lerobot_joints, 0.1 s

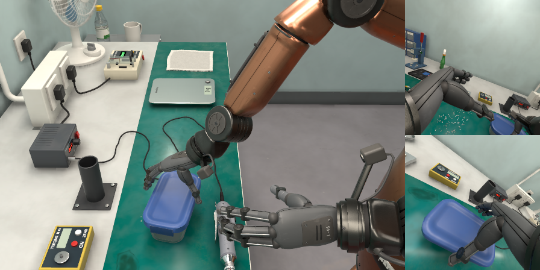R joints -18 62 -20 91 60 -13 -31, 616 -91 79, 7 18 -98, 93 -36 0, 81, tips 13 -22 97, 17 100 98, 3 100 99, -11 101 96. L joints 5 26 -4 145 -19 -67 57, 481 128 288, 60 -73 -33, -79 -60 -12, 81, tips 13 10 103, 18 -89 104, 3 -89 105, -11 -90 102. Torso joints 116. Camera 547 502 681, 0 -80 -60, -100 -1 0
{"right_j1.pos": -18.4, "right_j2.pos": 62.0, "right_j3.pos": -19.5, "right_j4.pos": 91.4, "right_j5.pos": 60.5, "right_j6.pos": -13.3, "right_j7.pos": -30.9, "right_grip.pos": 100, "right_thumb_x.pos": 12.5, "right_thumb_y.pos": -21.9, "right_thumb_z.pos": 96.7, "right_index_x.pos": 17.4, "right_index_y.pos": 99.6, "right_index_z.pos": 97.6, "right_middle_x.pos": 3.2, "right_middle_y.pos": 100.2, "right_middle_z.pos": 98.9, "right_ring_x.pos": -10.7, "right_ring_y.pos": 100.6, "right_ring_z.pos": 95.9, "left_j1.pos": 5.4, "left_j2.pos": 26.2, "left_j3.pos": -3.8, "left_j4.pos": 144.9, "left_j5.pos": -18.6, "left_j6.pos": -67.1, "left_j7.pos": 56.8, "left_grip.pos": 100, "left_thumb_x.pos": 12.6, "left_thumb_y.pos": 10.3, "left_thumb_z.pos": 103.3, "left_index_x.pos": 17.8, "left_index_y.pos": -89.0, "left_index_z.pos": 104.3, "left_middle_x.pos": 3.3, "left_middle_y.pos": -89.5, "left_middle_z.pos": 105.3, "left_ring_x.pos": -10.6, "left_ring_y.pos": -90.1, "left_ring_z.pos": 102.1, "t1.pos": 115.8}

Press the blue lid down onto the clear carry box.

{"right_j1.pos": -21.0, "right_j2.pos": 61.3, "right_j3.pos": -22.5, "right_j4.pos": 91.8, "right_j5.pos": 63.8, "right_j6.pos": -11.5, "right_j7.pos": -32.5, "right_grip.pos": 100, "right_thumb_x.pos": 12.5, "right_thumb_y.pos": -9.9, "right_thumb_z.pos": 103.7, "right_index_x.pos": 17.4, "right_index_y.pos": 88.5, "right_index_z.pos": 104.8, "right_middle_x.pos": 3.2, "right_middle_y.pos": 87.9, "right_middle_z.pos": 105.7, "right_ring_x.pos": -10.7, "right_ring_y.pos": 88.3, "right_ring_z.pos": 102.2, "left_j1.pos": 5.4, "left_j2.pos": 26.2, "left_j3.pos": -3.8, "left_j4.pos": 144.8, "left_j5.pos": -18.6, "left_j6.pos": -67.0, "left_j7.pos": 56.8, "left_grip.pos": 100, "left_thumb_x.pos": 12.6, "left_thumb_y.pos": 10.3, "left_thumb_z.pos": 103.3, "left_index_x.pos": 17.8, "left_index_y.pos": -89.0, "left_index_z.pos": 104.3, "left_middle_x.pos": 3.3, "left_middle_y.pos": -89.5, "left_middle_z.pos": 105.3, "left_ring_x.pos": -10.6, "left_ring_y.pos": -90.1, "left_ring_z.pos": 102.1, "t1.pos": 115.8}
